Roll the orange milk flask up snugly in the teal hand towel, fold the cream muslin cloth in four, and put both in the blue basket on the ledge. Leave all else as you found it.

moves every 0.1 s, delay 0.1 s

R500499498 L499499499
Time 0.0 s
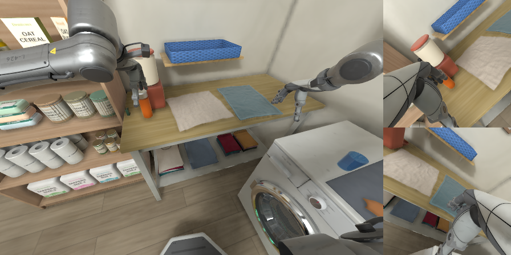C543 R593574357500600500487500599103t509490633i525612635m507613635r489613631e649531262 L453557357500600500513500401104t509510633i525388635m506387635r489387631e374528299

R499499498
R497498498500501502500
R494498497500503506500
R490498497499505510500e501504500
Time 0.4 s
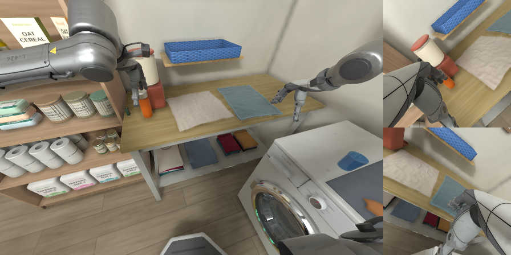C543 R592574357496600500489500599103t509490633i525612635m507613635r489613631e649532262 L453557357500600500513500401104t509510633i525388635m506387635r489387631e375528299

R486496498499507514500e500503501
R482494499498510518500e501505501
R478493499497512522500e501507502
R476491499496514525500e501508502
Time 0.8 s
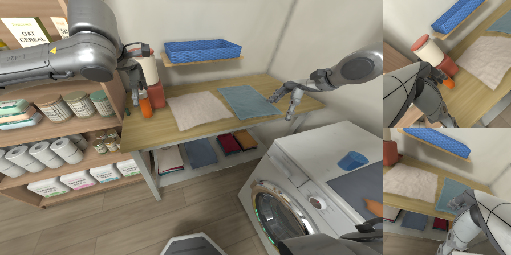C543 R584572357471596499502502600103t509490633i525612635m507613635r489613631e649534262 L453557357500600500513500401104t509510633i525388635m506387635r489387631e374528299

R475488500494516529500e502511501
R474483501492518533500e501511502
R475479502490519537500e502511499
R477475504487521540500e502512500
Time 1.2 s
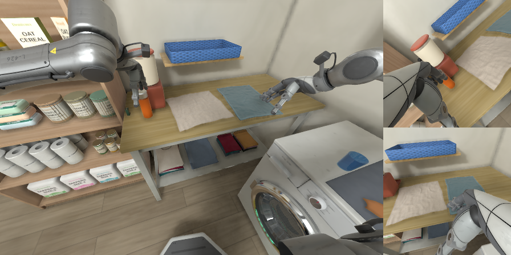C543 R572565358432573502523519595103t509490633i525612635m507613635r489613631e650537262 L453557357500600500513500401104t509510633i525388635m506387635r489387631e374528299

R481471506484523543500e502514500
R486468509481524545500e502514500
R492467511479524548500e502516499
R499466513476525550500
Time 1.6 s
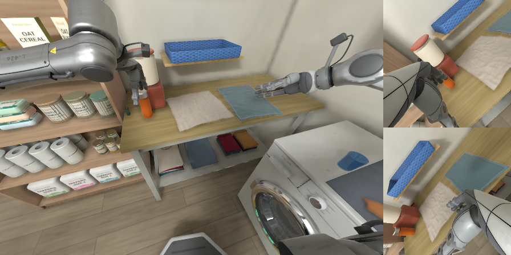C543 R564548364403512522524566571103t509490633i525612635m507613635r489613631e651543262 L453557357500600500513500401104t509510633i525388635m506387635r489387631e374528299

R508468515473525553500
R516470517470524555500
R524475519468522557500
R531480520467521558500
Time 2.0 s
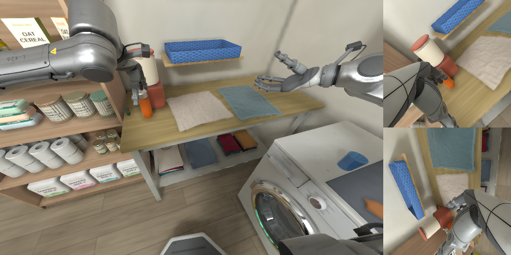C543 R571536372424464554484591538103t509490633i525612635m507613635r489613631e652549260 L453557357500600500513500401104t509510633i525388635m506387635r489387631e374528299

R537488520465520560500e502519497
R540495518464519561500e501518497
R542503516465517562500e501518496
R543508514466516562500e500518495
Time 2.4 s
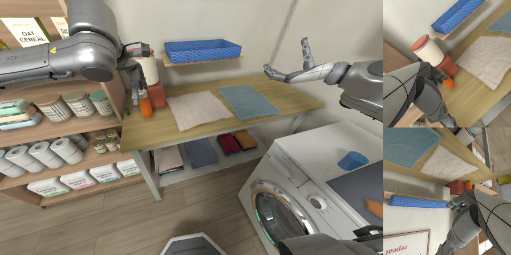C543 R591533382482460590419558509103t509490633i525612635m507613635r489613631e652555257 L453557357500600500513500401104t509510633i525388635m506387635r489387631e374528299

R542516511467514562500
R540519508468513562500
R537526505470513562500
R534526503472513561500
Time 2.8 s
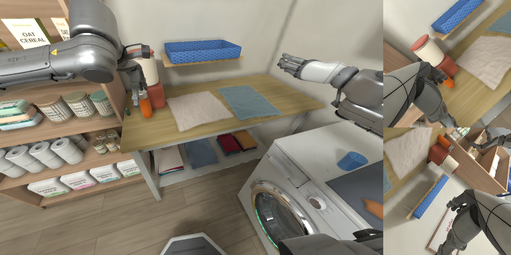C543 R610544387517508598404478519103t509490633i525612635m506613635r489613631e652562254 L453558357500600500513500401104t509510633i525388635m506387635r489387631e374528299

R531528501474512559500
R529528499476512557500e499513494
R526529497479513555500e499512494
R524527496481513553500
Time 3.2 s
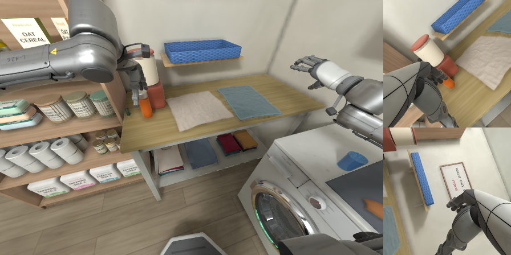C543 R622558387506553584454426550103t509490633i525612635m506613635r489613631e652567250 L453557357500600500513500401104t509510633i525388635m506387635r489387631e374528299

R522526496483513550500
R519524495485512545500e499509494
R517524494486512542500e499508494
R515522494488512538500e499507495
